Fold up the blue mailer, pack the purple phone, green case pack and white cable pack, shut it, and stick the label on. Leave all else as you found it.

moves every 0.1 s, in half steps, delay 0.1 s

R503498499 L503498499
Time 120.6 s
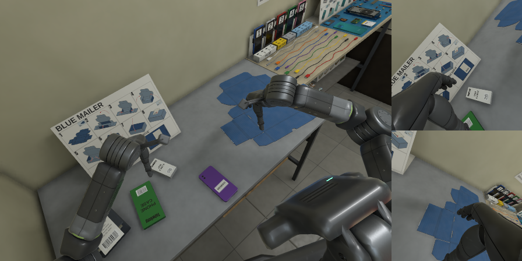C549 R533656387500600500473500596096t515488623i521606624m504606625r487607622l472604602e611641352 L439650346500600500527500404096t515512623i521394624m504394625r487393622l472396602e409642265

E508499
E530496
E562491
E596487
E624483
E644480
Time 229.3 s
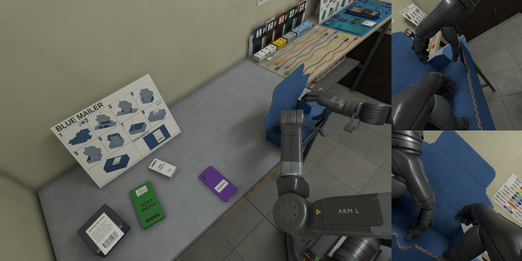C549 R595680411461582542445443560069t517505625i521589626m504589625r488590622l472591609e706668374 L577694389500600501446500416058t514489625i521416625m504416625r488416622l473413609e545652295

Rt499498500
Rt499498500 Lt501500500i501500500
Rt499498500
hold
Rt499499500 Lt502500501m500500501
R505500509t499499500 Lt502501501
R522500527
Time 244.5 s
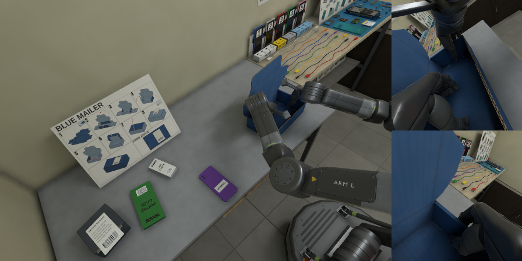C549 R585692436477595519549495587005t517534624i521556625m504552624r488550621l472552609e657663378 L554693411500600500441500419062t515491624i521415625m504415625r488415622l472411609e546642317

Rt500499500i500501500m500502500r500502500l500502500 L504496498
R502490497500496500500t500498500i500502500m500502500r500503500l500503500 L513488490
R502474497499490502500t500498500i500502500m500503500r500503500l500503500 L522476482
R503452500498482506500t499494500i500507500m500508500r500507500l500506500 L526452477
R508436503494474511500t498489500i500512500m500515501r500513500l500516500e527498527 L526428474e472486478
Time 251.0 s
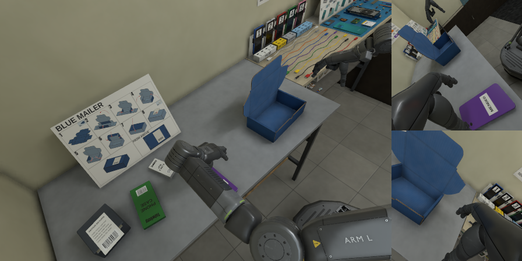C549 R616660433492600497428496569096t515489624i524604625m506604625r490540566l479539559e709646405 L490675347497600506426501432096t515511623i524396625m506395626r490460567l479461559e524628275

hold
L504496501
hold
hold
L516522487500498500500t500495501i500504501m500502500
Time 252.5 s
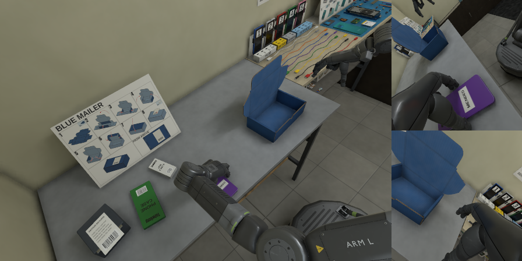C549 R617660433492600497428496569096t515489624i524604625m506604625r490540566l479539559e709646405 L494694343496600506427501432076t514497627i523406627m506406626r490460564l479460557e528634272

R499500502 Lt501495500i500501500m500501500r500499498l500499498
Lt501496500i500502500m500502500r500500497l501499497
Lt501492500i500506500m500504500r500500497
Lt501488500i500507500m500505500r500500497l500499498
L501506496t501486501i500508501m500506501l500500498
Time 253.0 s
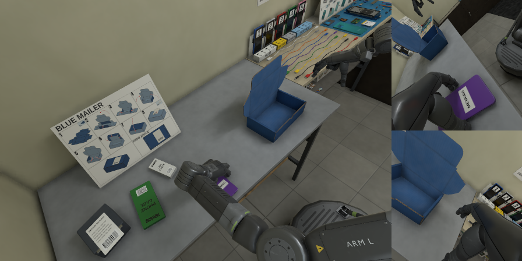C549 R617660433492600497428496569096t515489624i524604625m506604625r490540566l479539559e709646405 L494695343496600505427500432080t515500625i524404626m506406625r490460562l479460556e528634272

L502500497t501486500i500508501m500505500r500500497l500500498
L501496498t501487500i500508501m500505500r500499497l500499498
L501492498i500506500m500505499l500499498
L501480498500498500500m500507499r500499498l500499498
L503466500t500490499i500506499r500499498
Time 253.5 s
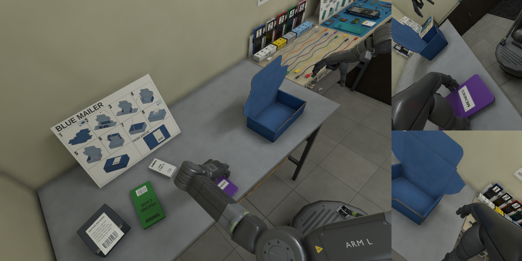C549 R616660433492600497428496569096t515489624i524604625m506604625r490540566l479539559e709646405 L494694343496600505427500432068t515492626i524410626m506410625r490459558l478459552e527634272

L503450500t500489499m500507499
L502436501t500488499r499499499l500500499
L511436509500492500500t500486499i499507500m500509499r499499499
L531454522500478500500
L548472533501466498500
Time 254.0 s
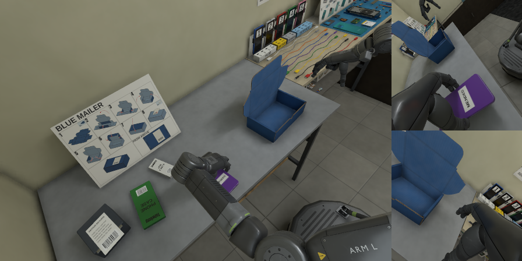C549 R616660433492600497428496569096t515489624i524604625m506604625r490540566l479539559e708646405 L495682344496600505430500429068t515493625i524411625m506411625r490458556l478458551e526630268

L553476537501460498500e504498463
L554476538501458498500
L554476538500458500500
L554478538500460500500
L553478540502460501500
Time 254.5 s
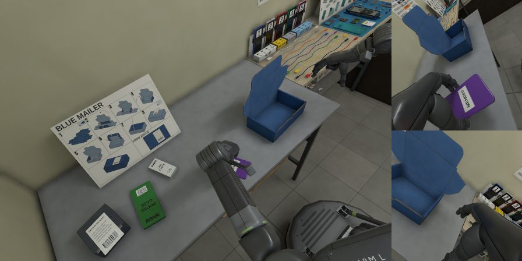C549 R616660433492600497428496569096t515489624i524604625m506604625r490540566l479539559e708646405 L508677353494600503458500409067t515493625i523411625m506411625r490458555l478458551e527630260

L553478540503460500500
L553478540501460498500
L553478540501458498500
L553476540500458500500
L553476537500460500500
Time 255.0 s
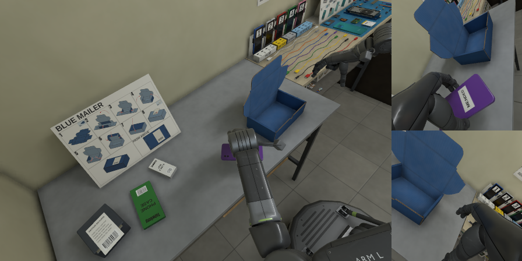C549 R616660433492600497428496569096t515489624i524604625m506604625r490540566l479539559e708646405 L520672363494600501491501400067t515493625i523411625m506411625r490458555l478458551e528632261

L551478538500460500500
L551478538501460498500
L551476538501458498500
L551478538500458500500
L553480540500460500500
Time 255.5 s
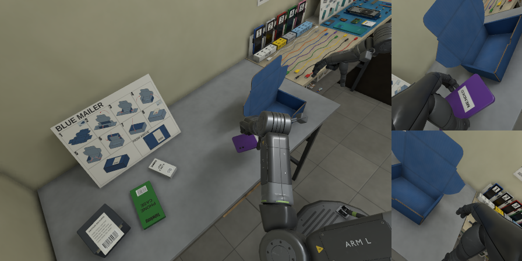C549 R616660433492600497428496569096t515489624i524604625m506604625r490540566l479539559e708646405 L532667372494600499526501403067t515493625i523411625m506411625r490458555l478458551e530638272

L555482546500460500500
L562484554500460500500
L565494567500464500500
L569506580500470500500
L567516589499478502500
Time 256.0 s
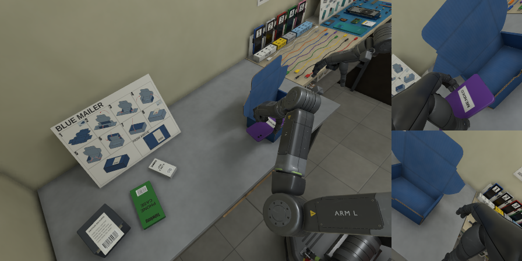C549 R616660433492600497428496569096t515489624i524604625m506604625r490540566l479539559e708646405 L547665386495600498556501417067t515493625i523411625m506411625r490458555l478458551e537645294

L566522591499484502500
L563524591500486500500e559496596
L565526592502486501500e563490591
L550518573502490501500
L529508538
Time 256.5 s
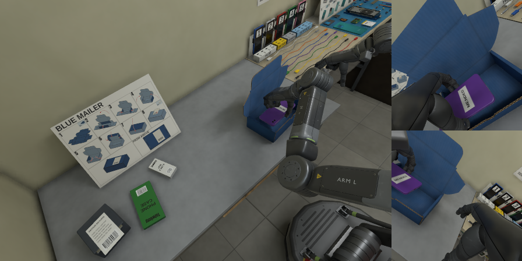C549 R617660434492600497428496569096t515489624i524604625m506604625r490540566l479539559e708646405 L563671409495600496567500426067t515493625i523411625m506411625r490458555l478458551e552646319

L507500508503498500500t499485499i500508500r500499500
hold
hold
hold
hold
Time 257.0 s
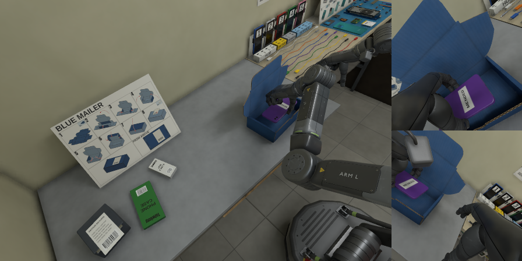C549 R616660433492600497428496569096t515489624i524604625m506604625r490540566l479539559e708646405 L565672412495600497568501427067t513493625i524411625m506411625r490457556l478458551e556646324

L502518514t502485499i500507500m500509499
L502540527
L501558524
L500562513500500500500
L500566503
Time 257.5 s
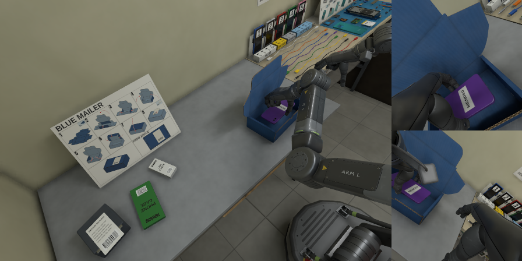C549 R617660434492600497428496569096t515489624i524604625m506604625r490540566l479539559e708646405 L565680416495600496568501427067t514493625i524411625m507411625r490457556l478458551e559646325

L498562499
L497548498
L498532499
L501518498
L500512497
